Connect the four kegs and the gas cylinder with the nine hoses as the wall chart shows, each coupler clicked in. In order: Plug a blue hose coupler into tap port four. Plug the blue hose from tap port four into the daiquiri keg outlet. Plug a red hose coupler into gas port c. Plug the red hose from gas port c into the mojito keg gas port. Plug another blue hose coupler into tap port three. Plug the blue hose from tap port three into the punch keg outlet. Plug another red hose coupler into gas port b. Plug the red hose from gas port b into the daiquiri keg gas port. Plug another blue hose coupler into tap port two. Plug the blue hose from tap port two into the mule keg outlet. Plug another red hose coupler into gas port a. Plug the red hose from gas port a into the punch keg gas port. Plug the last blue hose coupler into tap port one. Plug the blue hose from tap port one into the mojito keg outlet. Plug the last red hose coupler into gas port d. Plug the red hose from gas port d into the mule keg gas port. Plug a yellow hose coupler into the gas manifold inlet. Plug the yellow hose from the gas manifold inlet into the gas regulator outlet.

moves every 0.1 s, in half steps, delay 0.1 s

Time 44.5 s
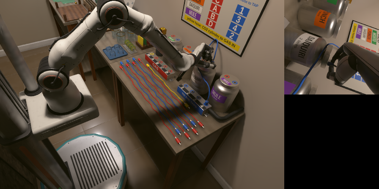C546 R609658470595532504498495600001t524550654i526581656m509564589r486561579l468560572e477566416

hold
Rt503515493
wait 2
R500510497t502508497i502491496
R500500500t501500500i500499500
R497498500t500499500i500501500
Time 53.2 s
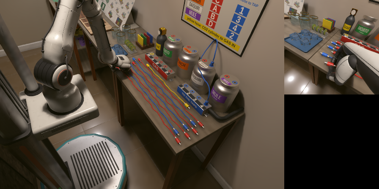C546 R463711519479594528578499562001t524549654i526581656m509562601r486557590l470555581e438555448

R500474497m500500496r500500496
Rm500500496r500501496l500501497
Rt501507497m500500496r500501496l500501497
R500498500m500500496r499501496l500501497
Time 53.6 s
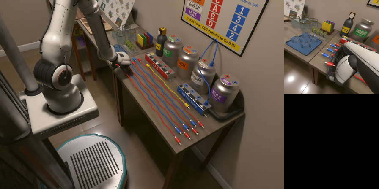C546 R463707519479594527578499562001t524549654i526582657m509562595r486557585l470557577e437552445

R500492500500500497500m500500496r499501496l500501497
R502466499502494490500m500501497
R506436498505486481500m500501497r500502498l500501498
R524410491506480467500t501508497i502492496m500502498l500501499
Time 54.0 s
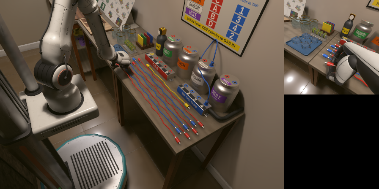C546 R464703519483594528576495565002t524549654i526582657m509562591r486558581l469558573e434549441

R542398485508476455500t501510496i502490495r500502499
R559406478502478452500t501511495i502488494r499502499
R572420475498482450500t502513494i502487493
R578436473494486448500t502515493i503485492
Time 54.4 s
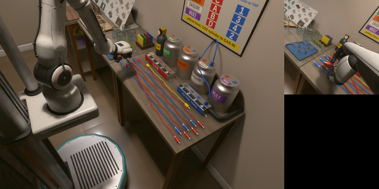C546 R475682516510595530558470575002t524549654i526581656m509564589r486561580l469559573e428541425

R580446472491486448500t502516492i503484491
R584452471486488447500
R584462471483490450500
R587470471480492449500t502516493
